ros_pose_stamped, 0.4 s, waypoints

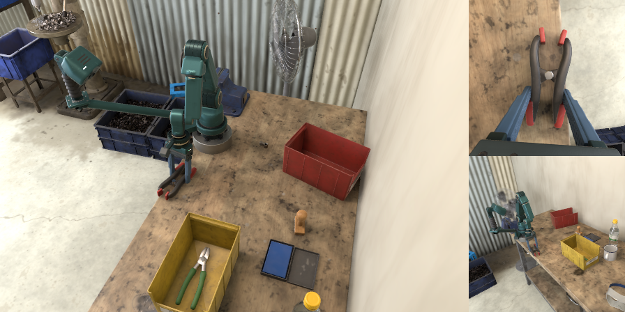R 128 -179 16, 8 -12 -99, -83 -56 0, 53. Camera 937 -370 899, -64 32 -70, 45 89 -1
pose: {position: {x: 0.1285, y: -0.1785, z: 0.0159}, orientation: {x: 0.880, y: -0.468, z: 0.065, w: 0.036}}
gripper: {position: 0.0527}

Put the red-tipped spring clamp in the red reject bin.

pose: {position: {x: 0.1620, y: -0.1422, z: 0.0915}, orientation: {x: 0.865, y: -0.497, z: 0.076, w: -0.006}}
gripper: {position: 0.0427}
